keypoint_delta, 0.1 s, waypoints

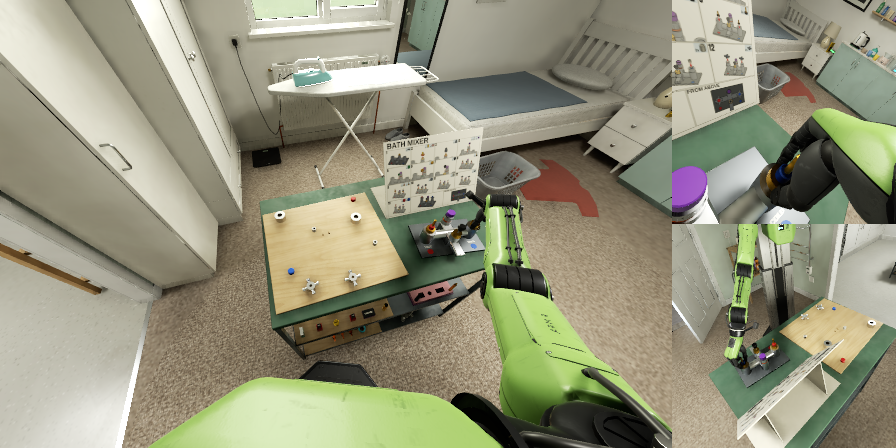R 512 649 499, -7 99 10, 82 0 57, 14, tips 11 24 125, 19 62 126, 7 45 69, -10 41 62. Base. Camera 734, 0 80 60, 100 0 0

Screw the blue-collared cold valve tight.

R499500500512500508489500492t503501499i496502500m500500499r500501499 B500500499
